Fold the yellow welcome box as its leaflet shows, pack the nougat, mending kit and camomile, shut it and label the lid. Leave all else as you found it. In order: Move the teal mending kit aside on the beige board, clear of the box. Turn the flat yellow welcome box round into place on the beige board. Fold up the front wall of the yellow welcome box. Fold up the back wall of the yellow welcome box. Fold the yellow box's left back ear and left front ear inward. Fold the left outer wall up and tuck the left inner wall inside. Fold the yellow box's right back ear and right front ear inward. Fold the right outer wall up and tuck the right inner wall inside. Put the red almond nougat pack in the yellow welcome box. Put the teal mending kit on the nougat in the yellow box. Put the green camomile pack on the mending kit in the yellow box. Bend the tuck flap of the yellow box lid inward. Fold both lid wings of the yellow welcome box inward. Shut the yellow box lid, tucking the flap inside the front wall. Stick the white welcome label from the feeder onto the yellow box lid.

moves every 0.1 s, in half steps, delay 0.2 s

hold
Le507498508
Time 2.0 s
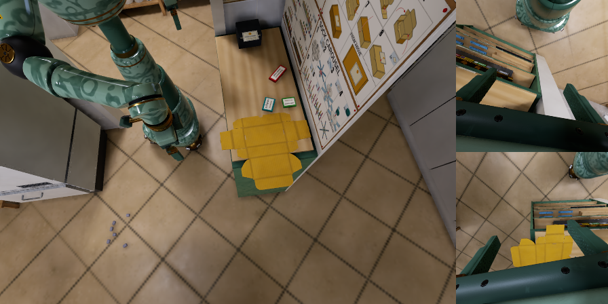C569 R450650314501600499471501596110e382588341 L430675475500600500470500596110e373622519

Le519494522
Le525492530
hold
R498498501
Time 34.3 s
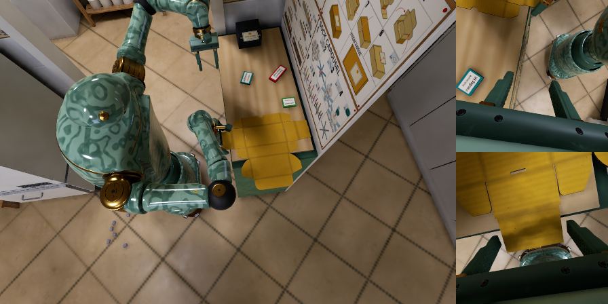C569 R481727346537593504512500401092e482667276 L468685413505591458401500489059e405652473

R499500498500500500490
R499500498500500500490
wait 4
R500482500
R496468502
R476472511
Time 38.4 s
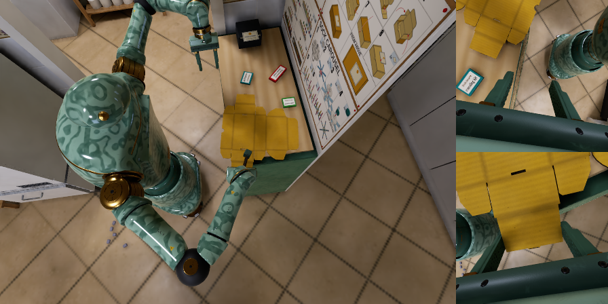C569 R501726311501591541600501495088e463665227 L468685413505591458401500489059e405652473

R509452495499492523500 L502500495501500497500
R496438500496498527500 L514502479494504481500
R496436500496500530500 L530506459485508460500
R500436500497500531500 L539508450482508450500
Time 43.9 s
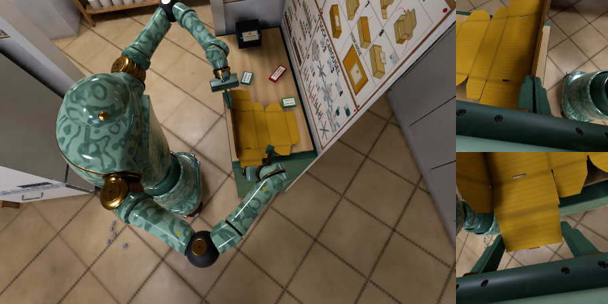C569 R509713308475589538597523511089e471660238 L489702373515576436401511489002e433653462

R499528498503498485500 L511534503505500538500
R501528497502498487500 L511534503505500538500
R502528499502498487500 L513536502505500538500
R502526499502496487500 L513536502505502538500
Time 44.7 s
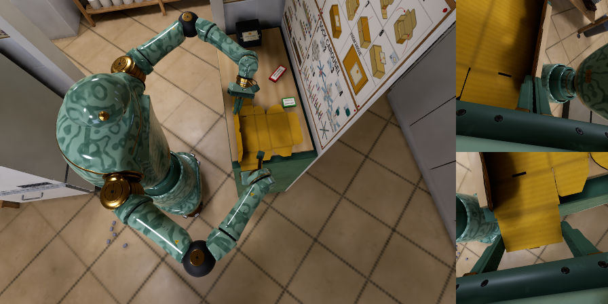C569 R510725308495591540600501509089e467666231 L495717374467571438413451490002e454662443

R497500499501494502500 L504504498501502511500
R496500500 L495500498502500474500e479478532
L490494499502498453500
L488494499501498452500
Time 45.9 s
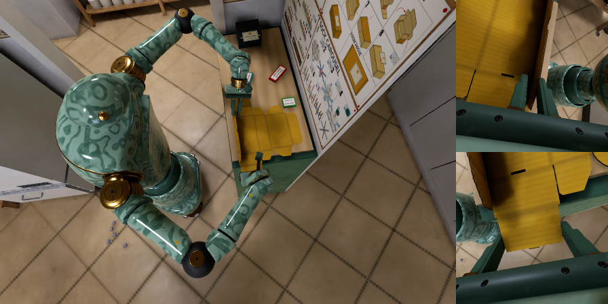C569 R510726308495591540599501511089e467666231 L494718374486578440404475489016e446658452

L507454535
R498498501501498497500 L507452535500500500514
R500494500502500487500 L504456537495498498500
R501488497503500476500 L503458539486496496517
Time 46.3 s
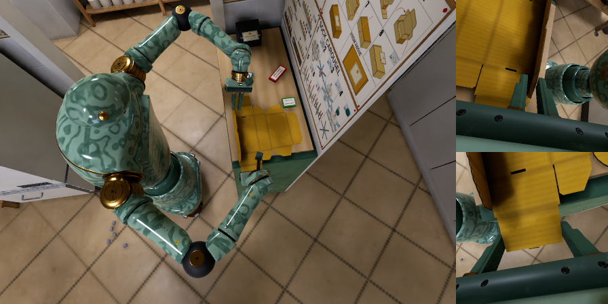C569 R510726308495591540599501512089e467666231 L495711379486578439404474489016e444656453

R499484498503500471500 L505462538484496495500
R498484501503500471500e480490476 L510468535484496495507
R498486501504500470500 L518474529485498501500e496502505
R497486499504500470500 L527482524490498510504
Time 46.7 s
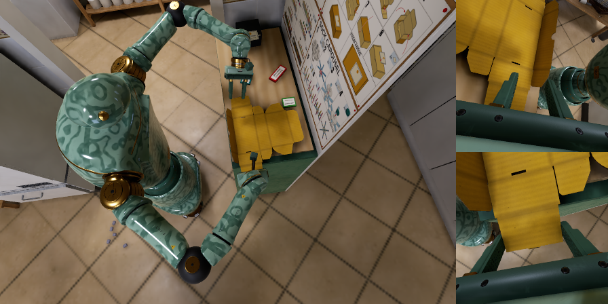C569 R510724308508591542598486512089e463666227 L496702387490574433404476488045e438655458

R496484497504500470500 L535486518492498518500
R495484498503500471500 L538494516495498523503
R495486498503500471500 L542502514494498526500
R496488500504500473500 L543508508494500526500
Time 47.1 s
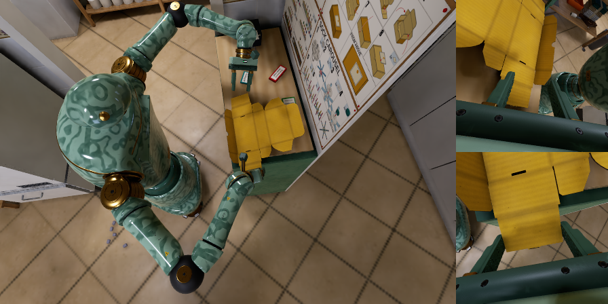C569 R510721308527585544593465511089e459665222 L501698393487567427406469489056e440656457

R496492500504498482500 L540516503496500522500
R497496499501498493500 L536524499497500520500
L529534498499498519500
L524538494499498514500
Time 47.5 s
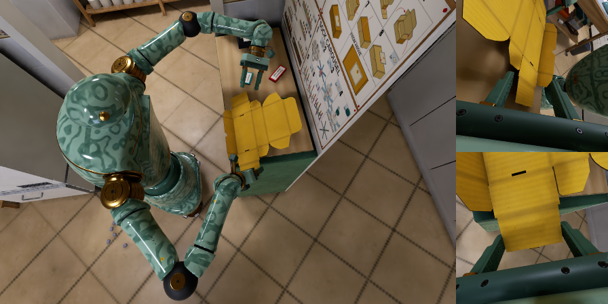C569 R509719308542578546585448510089e454666218 L510699395475560424413452490059e452659445

L512528493500500509500
hold
hold
R498498501
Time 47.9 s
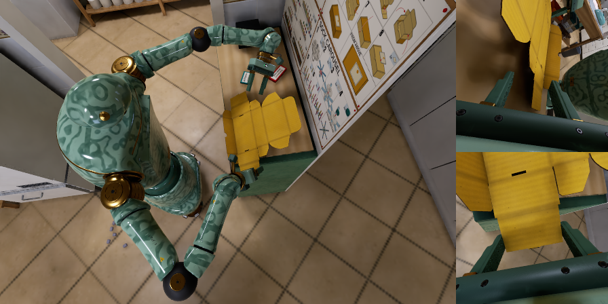C569 R509719308542578546585448510089e454666218 L515706394469556423419442491059e460666432

hold
hold
L502500478
L504502457
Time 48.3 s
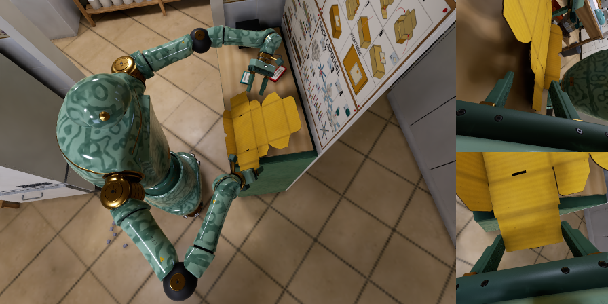C569 R509719308542578546585448510089e454666218 L515706394469556423419442491059e461666432

L504504444
L504504444
L504502445
L505502450499500498477
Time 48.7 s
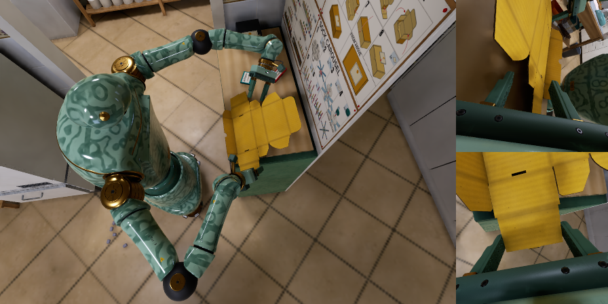C569 R509719308542578546585448510089e454666218 L516707384469556423419442491059e462666429

L501498468
L494494489500500500465
L491490500
L491492500
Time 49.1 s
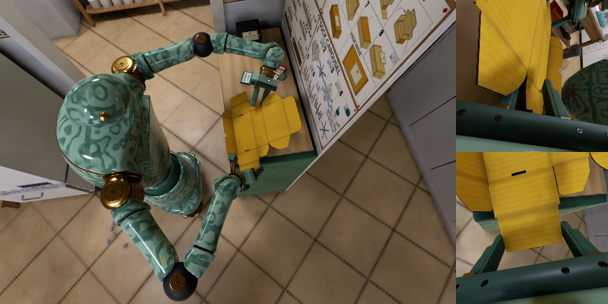C569 R509719308543578546585448510089e454666218 L517707377469556423419443491021e463667427

R500498500500502500500 L495494498
hold
R498498501
L498500501500500500494
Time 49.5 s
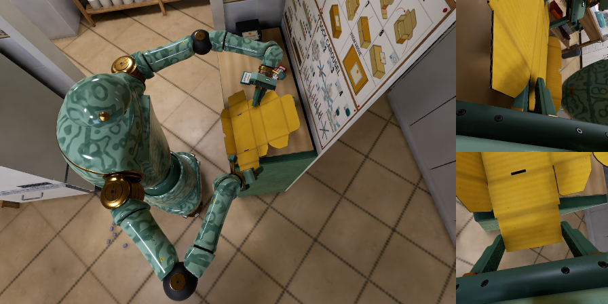C569 R509719308543578546585448511089e455666218 L516706377469556423419443491012e462665429

L497500499500500500494
hold
hold
L500498500499500498495
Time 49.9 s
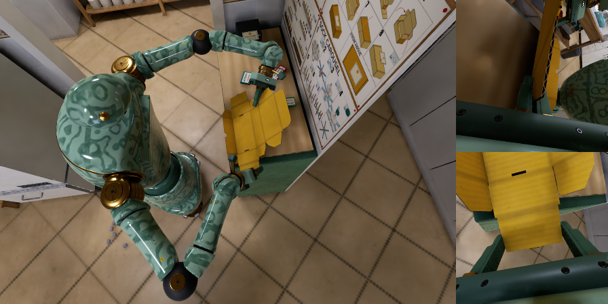C569 R509719308543578546585448510089e455666218 L516706377469556423419442491003e462665429

hold
hold
hold
hold
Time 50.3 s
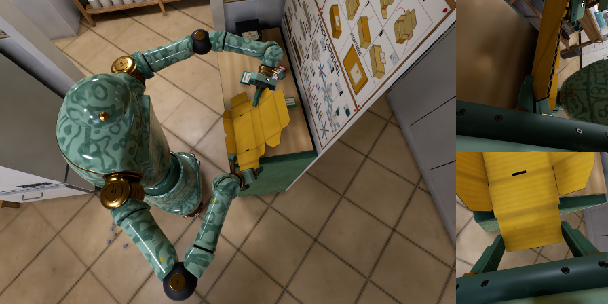C569 R509719308543578546585448510089e455666218 L516706377469556423419442491001e462665429

hold
R502502499499500507500 L500504500502500487506
R502506499499500514500 L500508500504500473500e480484538
R503506501498500517500 L499508503503498469500e476482547
R501506502499500514500 L498508501503500469500
R502508499497500515500 L498510501503500469500
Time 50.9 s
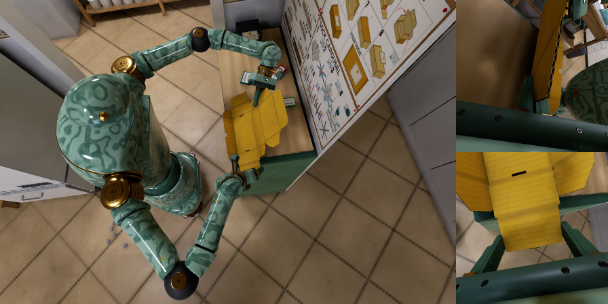C569 R509720308538580546587453510089e456666219 L516707377474559424414450490002e460664433

R502506499497500515500 L498510501503500469500
R500506500497500515500 L498510501503500469500
R500508500497500515500 L498510501505500468500
R501508502497500515500 L498512501505500468500
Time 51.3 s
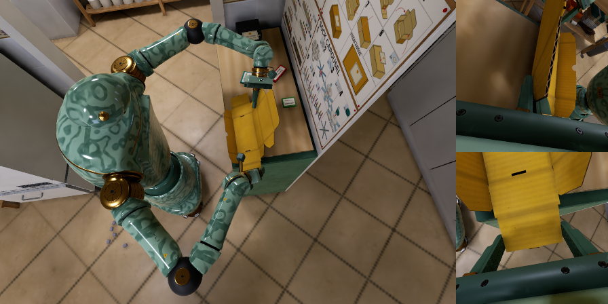C569 R510721308528585544593464511089e458665222 L515709377488565425405470489002e455663442

R501508502497498515500 L496512502503500469500
R500508500500498516500 L496512500503500469500
R500508500500498516500 L496512500503500469500
R500506500497498515500 L494514501503500469500
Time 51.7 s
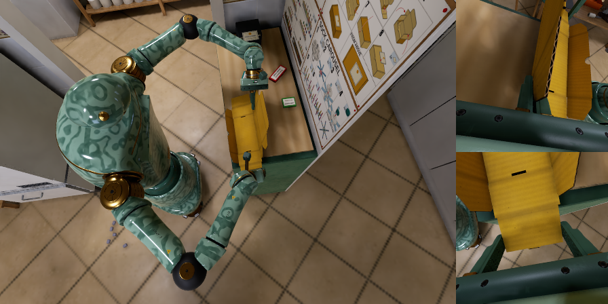C569 R510723308516589543597478511089e462665225 L515712376505568427401495488002e448663450

R497506499497498515522 L494514501504500470500
R497508499498500517500 L493514499504500470500
R497508499498498517500 L493514499504500470500
R498506501499498514500e514494517 L490514499502502467500e476502520
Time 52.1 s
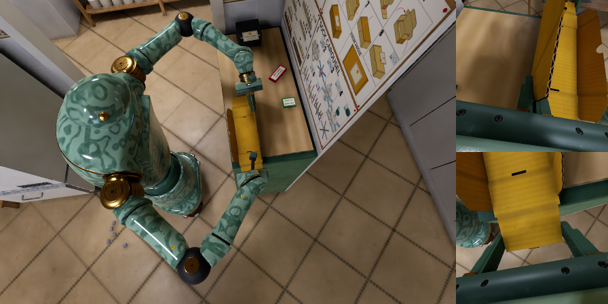C569 R510725308504591542599490511104e465666229 L514715376521567429402518488002e443665456

R498504501499500510500 L488512499503502464500e475502521
R500500500498500505500 L488508499505500459500e475500521
R499496498501500502500 L488508499505500459500e479498516
R499474498517500493500 L490504499503502476500
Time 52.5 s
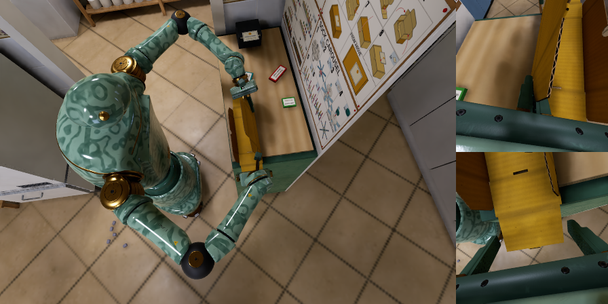C569 R510726308495591541599500511110e467665231 L512717376537562431410543490002e437665460

R495450498534500484500
R488450502542496482500
R482464510544494481500 L497500499500500500500
R479476516545494482500
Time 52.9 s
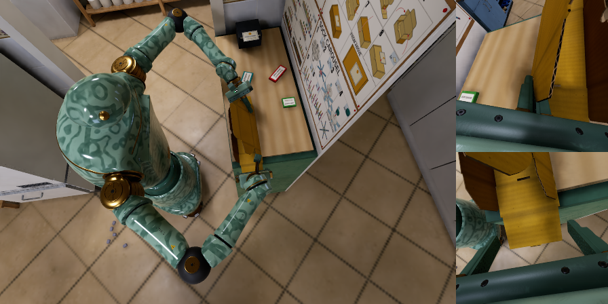C569 R509720308501584554599491511110e460667223 L511718376546557432418556491002e436665461

R479482516542494484500
R487488509527496490500
R496496505512498496500
hold
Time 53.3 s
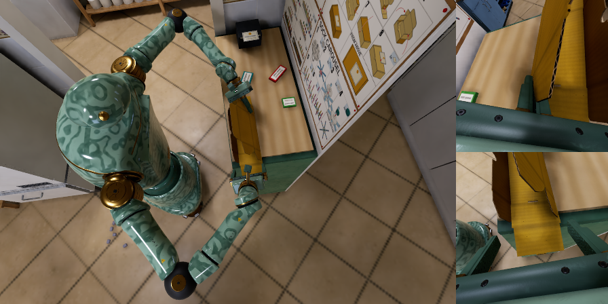C569 R505715311507564576596476511110e452674216 L511718376546557432418556491002e436665461

hold
R495506523505498502500 L501500502500500500508
R491510550510498501500
R491508564509498500500
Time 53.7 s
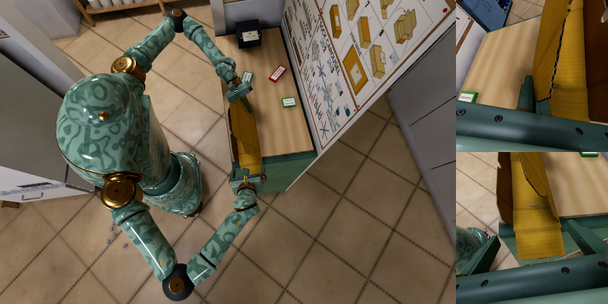C569 R505715311507562578596475511110e452674216 L511718376546556432418556491002e436665461

R490502562
R490500562503500501500
R493502558e534496534 L500502500502498504500
R500506538499500507500 L505500502500498521500
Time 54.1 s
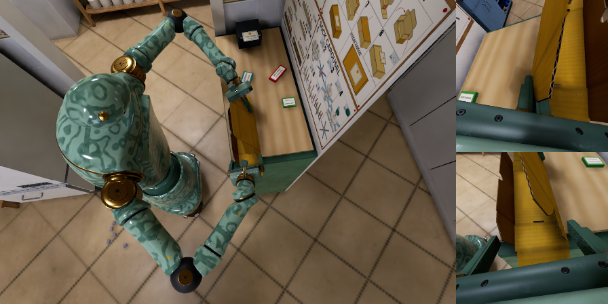C569 R503717324506558581596474511110e458677223 L511718376546556431418556491002e436665461

R508506519499500514500 L508498502498500538500
R513508507500500516500 L510498501495500541500
R513510507498500517497 L509500500496500539508
R510510506498500517500 L507502501498500538500
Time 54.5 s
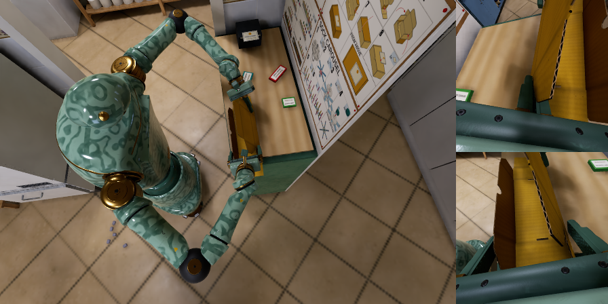C569 R504718332502558582598482511110e463677228 L512717376535563431409540490002e439666459

R511510508498500517497 L509502500496500539500
R513510507498500517500 L509504500496500539500
R511510508498500517500 L507504501497500536500
R506510503499500510497 L503504501499500523500
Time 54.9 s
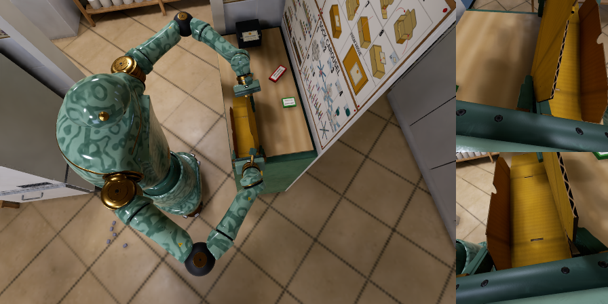C569 R506720333495559581599493511104e466678231 L514717376520567429402517489002e444665455

R501510502
L497506499
R498502501500502500497
hold
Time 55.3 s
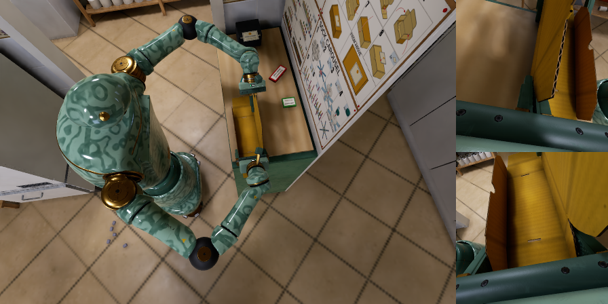C569 R508722333490559580599500512102e468680234 L515716377509568428401501489002e448665451

R500502500499500503497
hold
L497506499501500502518
R498502501500500500496
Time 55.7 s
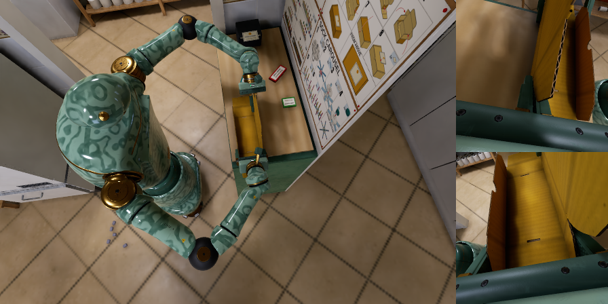C569 R508722334491559581599500511099e468680234 L515716377509568427401501489002e448666451

R498502501500500500508
hold
L497494504500500500507
L492482532498500501500
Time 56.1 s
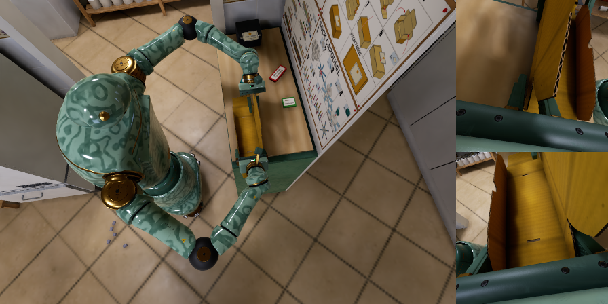C569 R508722334491558581599500511098e467680234 L515717377509569428401500489020e448666451

L484470559496500500520
L477470567495500498500
L472480558493500499532e458494536
L467496543491500500500
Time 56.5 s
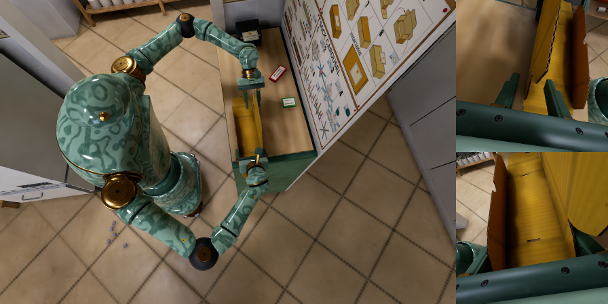C569 R508722334491558581599500511099e468680234 L513713385509567426401500488047e442665457

L461510533488502499533
L456526519487502498500
L458532507487500498500
L471524502491500500500
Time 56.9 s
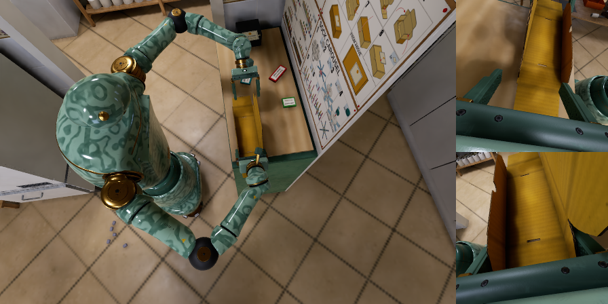C569 R508722334491558581599500511099e467680234 L506713393509563423401500489109e435666462

hold
hold
hold
hold
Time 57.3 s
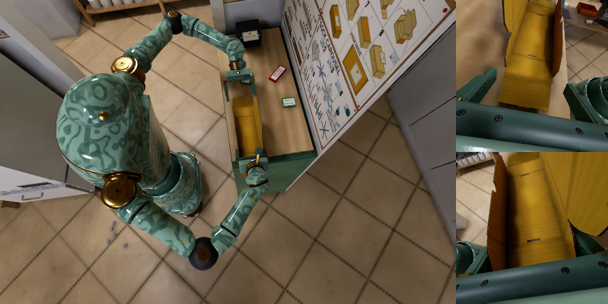C569 R508722334491558581599500511099e467680234 L500717394509557419401500489110e430670465

L504514466
L510526438497500499478
L507522451
R499502498498500501508 L501508481
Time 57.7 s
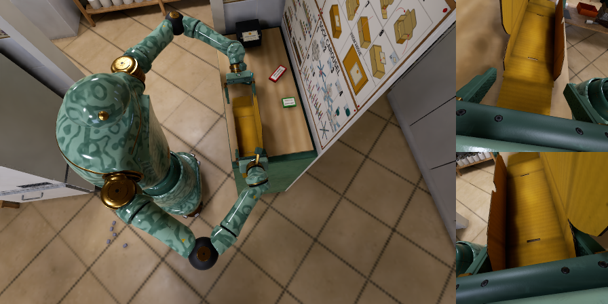C569 R508722334491558581599500511099e467680234 L502720387509557418401500489098e433672463

hold
L499500494498502501474
L500500487
L500500479500502500484
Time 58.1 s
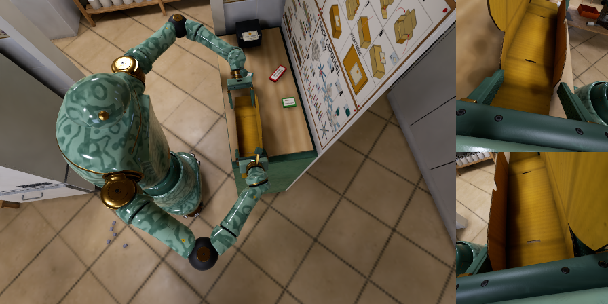C569 R508722333491559580599500511099e467679234 L502721386510556418401500488073e434672463

R496502502501498502500 L501498472
L503498469500500500494
R495502503500496500508 L505500463
L504500461499500498497e519496485
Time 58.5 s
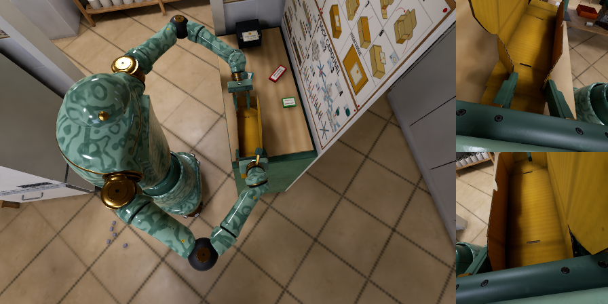C569 R508722333492558581600500509099e467680234 L502721381509556418401500489039e436673461

R493502504499494503508 L506498460495500498500
R493502504 L507498462493500499510
R491502509501494502508 L505498463493498499500
R490502510500494500508 L506500469495498498519
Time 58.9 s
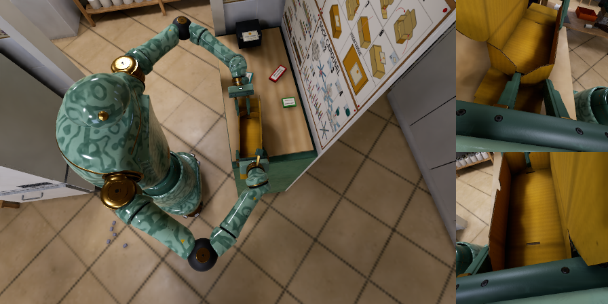C569 R509722332493559580600500509101e467679233 L503721374508554417401500490045e440673458

R492502507 L503500485495498498500
hold
L499500498
L500500500500500500491
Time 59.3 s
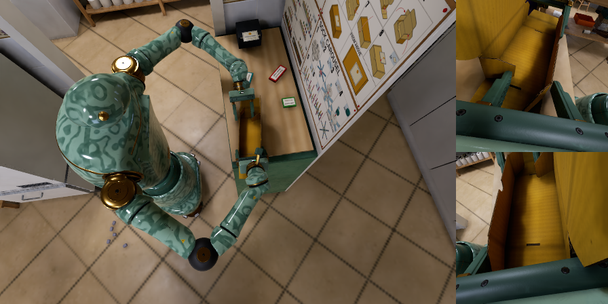C569 R508722333492559580599500510101e467679234 L504721370510552415401500489064e441675457

L499498503
L498498508502500499486
L496498518
L498500530504500500492
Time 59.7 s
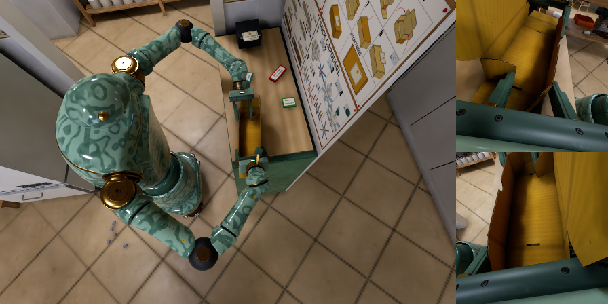C569 R508722333492559581599500510101e467679234 L503721370510552415401500489048e441675457

L497502540507500501500
L496504543507500501500
R497502499500498500508 L496508530
L498512513503502501500
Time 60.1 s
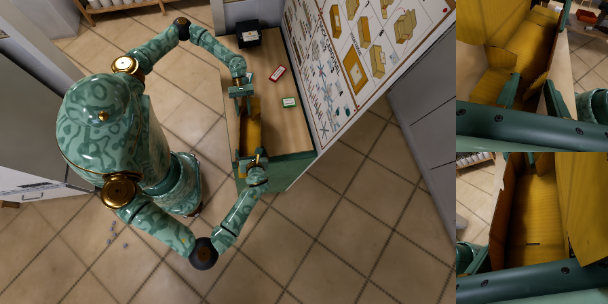C569 R508722334491559580599500511101e467679234 L503722377510555417401500488040e439674459

hold
hold
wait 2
R498500501500500500510
R498498501500500500505
